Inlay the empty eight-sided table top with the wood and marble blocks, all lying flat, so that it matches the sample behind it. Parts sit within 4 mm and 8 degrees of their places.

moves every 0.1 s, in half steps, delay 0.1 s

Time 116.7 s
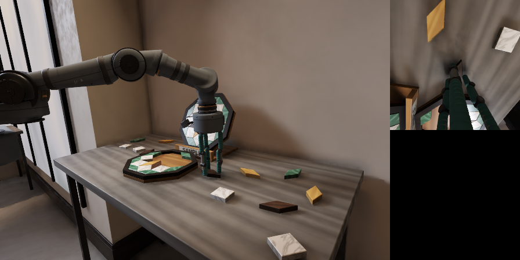C512 R510578429500600500525500403041e455488415

hold
R500484500500498500500
R498464501500496500500
R484450508500490500500
R464450517498484501500
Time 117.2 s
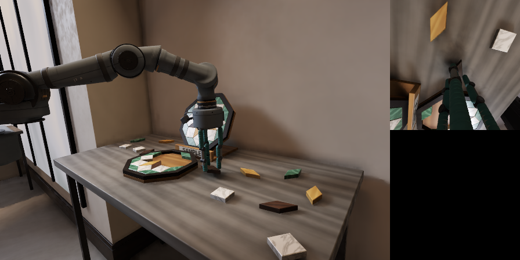C512 R508571430500600501529500404041e453482415

R441464533498482501500
R418482546500482500500e455422513
R407492547500482500500
R406494545499482503500
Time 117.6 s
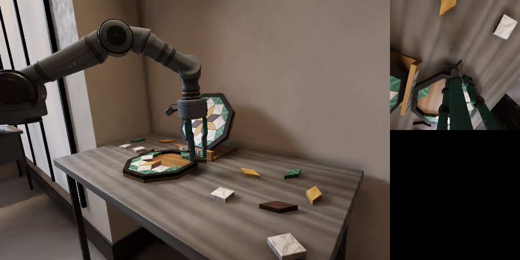C512 R492566438501600500542499409041e443464418

R405498548499482503500
R404502551499480503500
R406502550499480503500
R407502547501482502500
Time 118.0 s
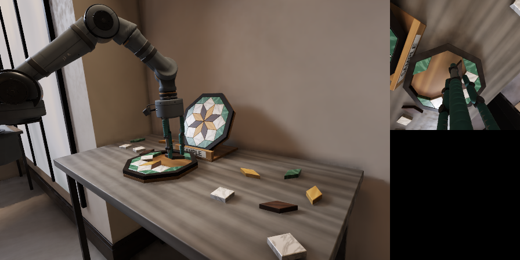C512 R472566449501600499555499416041e432455424

R413504546501482502500
R422506542499480503500
R436510533499482503500
R452512525501482502500
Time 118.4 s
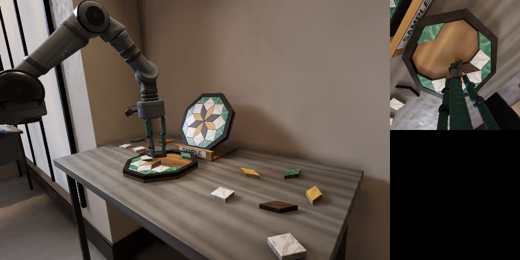C512 R455567458501600499566499425041e424451430

R472510516501486502500
R487510506501492502500
hold
R500502500
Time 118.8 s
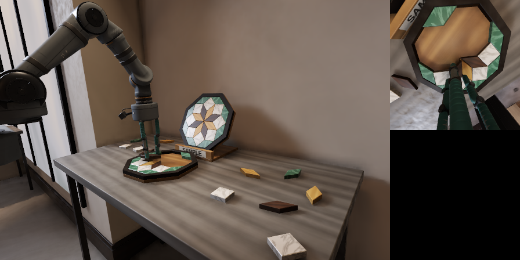C512 R451569460500600500571500430041e423451432

hold
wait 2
R498504501
R496508502
R496510502
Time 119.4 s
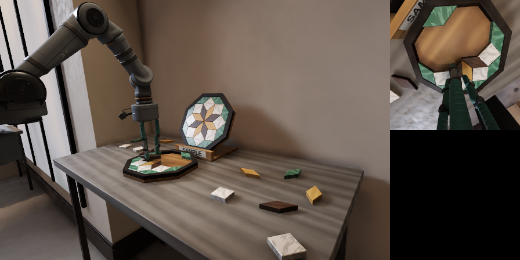C512 R451570460500600500571500430041e423452432

R500510500
R502510499
R502510499
R499508498
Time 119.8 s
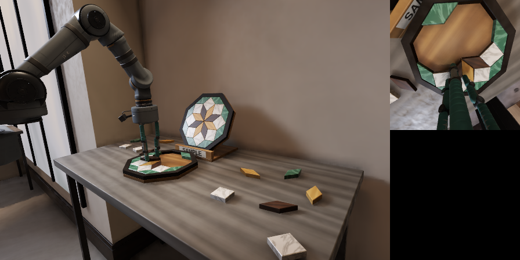C512 R451572460500600500571500430041e424453433

R499506498
hold
hold
hold
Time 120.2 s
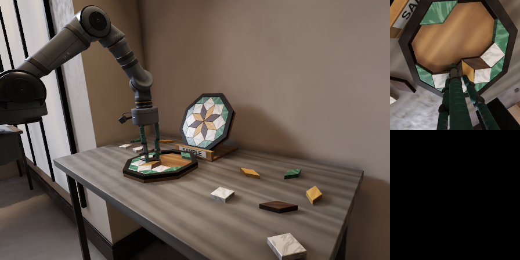C512 R451573460500600500571500430041e424453433

R500500500500500500515
R500500500500500500509
hold
hold
hold
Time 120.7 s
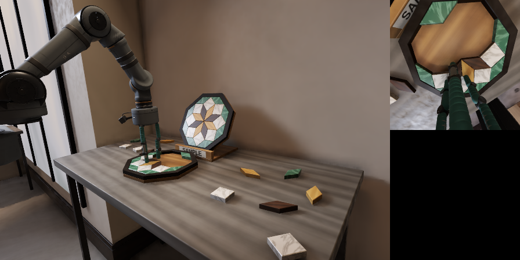C512 R451573460500600500571500430056e424453433

hold
hold
hold
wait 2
R496488511500500500506
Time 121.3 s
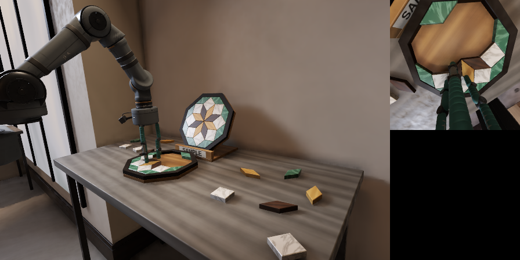C512 R451573460500600500571500430050e424453433

R492476524500498500500
R484474545503492496500
R476480565505488496500
R469484584505486496500
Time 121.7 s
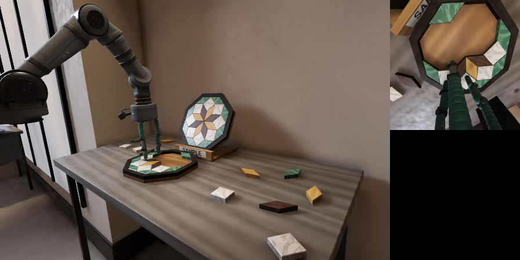C512 R448568467501600502574500432056e420451437

R467488593505486496500
R466492596505486493500
R466494596505486493500
R464494595506486495500
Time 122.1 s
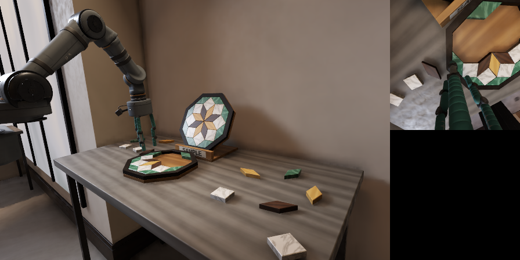C512 R441566487505600505581499441056e413453448

R466496594506488495500
R466496596505488493500e471524550
R466498596504486494500
R466498594505486496500
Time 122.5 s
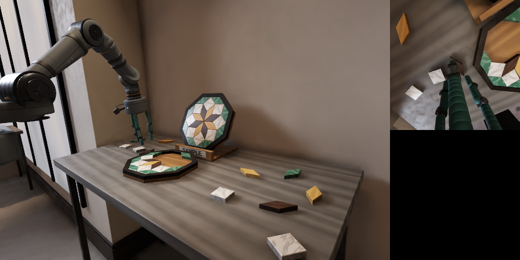C512 R434565508509599509586497449056e406458460

R466498596506486495500
R466500596507486492500
R466500596505488491500
R466500596505488493500
